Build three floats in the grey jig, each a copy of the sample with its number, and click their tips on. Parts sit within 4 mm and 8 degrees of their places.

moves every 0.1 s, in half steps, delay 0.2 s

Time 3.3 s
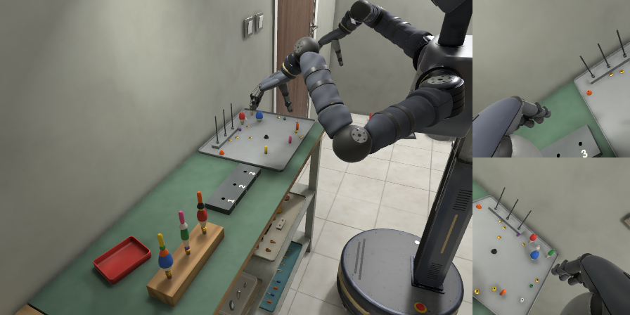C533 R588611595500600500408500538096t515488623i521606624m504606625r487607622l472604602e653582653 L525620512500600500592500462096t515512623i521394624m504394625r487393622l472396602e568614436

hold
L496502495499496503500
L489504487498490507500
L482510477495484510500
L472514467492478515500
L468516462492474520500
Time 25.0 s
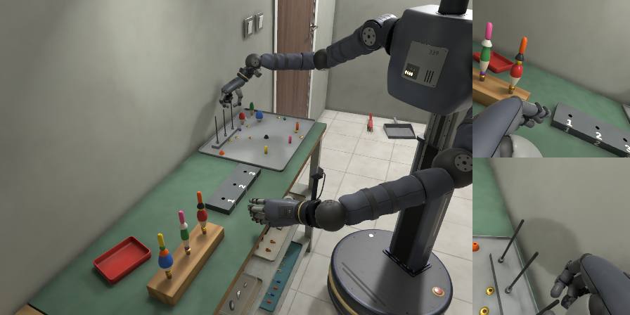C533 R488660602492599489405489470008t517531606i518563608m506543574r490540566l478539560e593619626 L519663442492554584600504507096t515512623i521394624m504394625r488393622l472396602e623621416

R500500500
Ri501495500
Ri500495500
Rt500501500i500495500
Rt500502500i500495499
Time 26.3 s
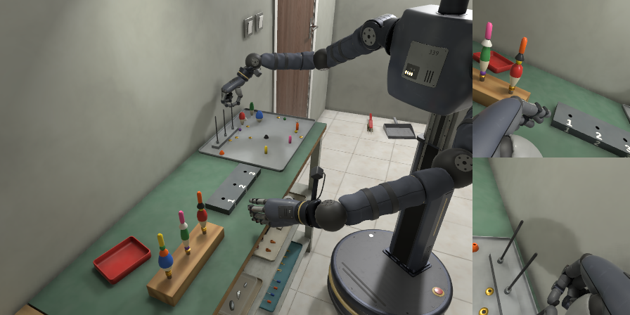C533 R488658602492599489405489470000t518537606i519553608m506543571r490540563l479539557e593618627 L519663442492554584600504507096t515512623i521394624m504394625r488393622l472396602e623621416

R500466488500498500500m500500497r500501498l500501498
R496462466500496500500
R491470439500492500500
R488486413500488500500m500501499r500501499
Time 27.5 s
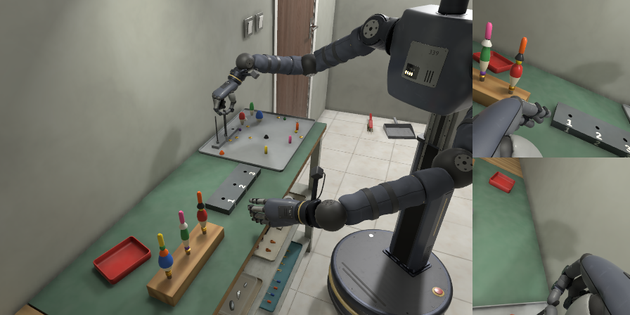C533 R482648553496599487415490448000t517537606i519552608m506544566r490541559l478540554e572620609 L519663442492554584600504507096t515512623i521394624m504394625r488393622l472396602e623621416

R487498395500484500500
R485498395498484500500
R487498395498486500500
R487498395500486502500
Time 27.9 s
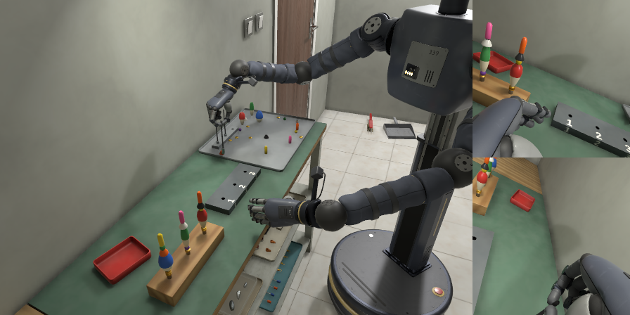C533 R479648530497599486423489438000t517537606i519552608m506544566r490541559l478540554e563623593 L519663442492554584600504507096t515512623i521394624m504394625r488393622l472396602e623621416

R487498393500484502500
R487498393500484500500
R487498395500486500500
R487498395500486502500
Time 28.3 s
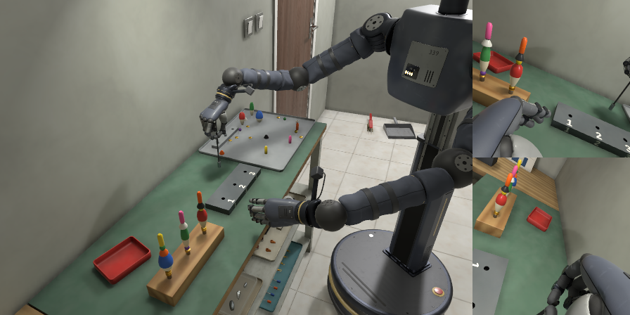C533 R476648506499599486431490429000t517537606i519552608m506544566r490541559l478540554e555621574 L519663442492554584600504507096t515512623i521394624m504394625r488393622l472396602e623621416

R492504402498486502500
R502512410498488500500
R512518431500492500500
R520520456
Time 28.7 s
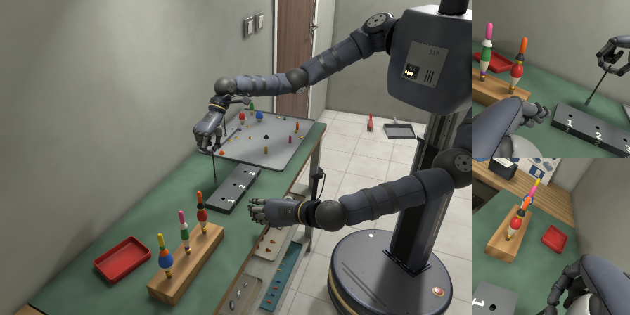C533 R474649484501599486438489422000t517537606i519552608m506544566r490541559l478540554e552615555 L519663442492554584600504507096t515512623i521394624m504394625r488393622l472396602e623621416

R518518478
R509508492
hold
hold
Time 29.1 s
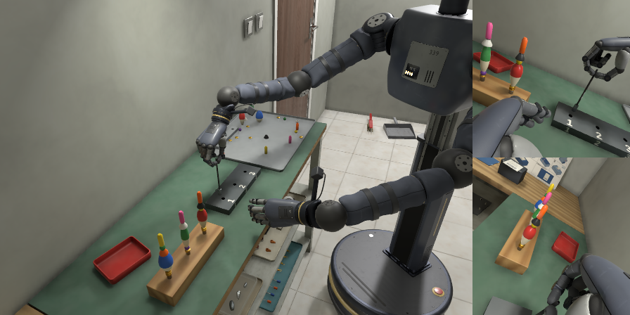C533 R477653477501599486440489421000t517537606i519552608m506544566r490541559l478540554e553616551 L519663442492554584600504507096t515512623i521394624m504394625r488393622l472396602e623621416

R505502495
R510506490
R512506490
R513506492
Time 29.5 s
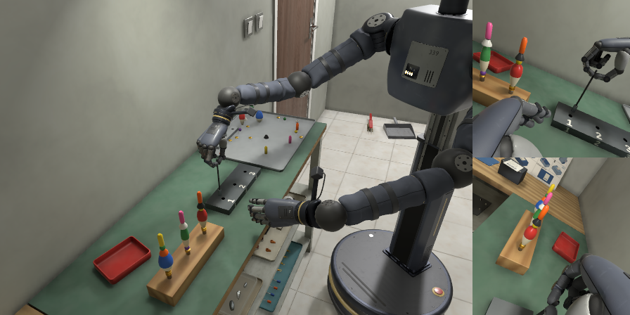C533 R478653476501599486440489421000t517537606i519552608m506544566r490541559l478540554e553617551 L519663442492554584600504507096t515512623i521394624m504394625r488393622l472396602e623621416

hold
R504502497
hold
hold
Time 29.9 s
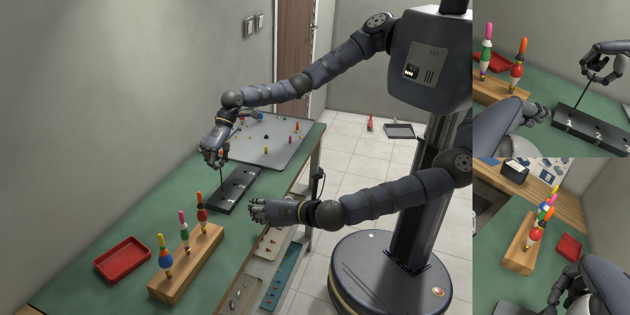C533 R480654475500599486440489421000t517537606i519552608m506544566r490541559l478540554e554618551 L519663442492554584600504507096t515512623i521394624m504394625r488393622l472396602e623621416

R500500502
R498502502
hold
R500502500
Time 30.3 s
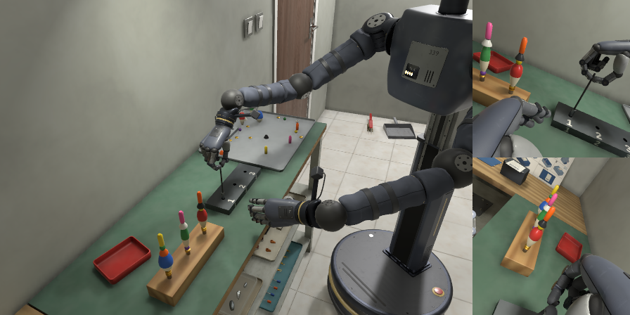C533 R480655475501599486440489421000t517537606i519552608m506544566r490541559l478540554e554618551 L519663442492554584600504507096t515512623i521394624m504394625r488393622l472396602e623621416

R500504500
R502506500
R502506500
R500506500
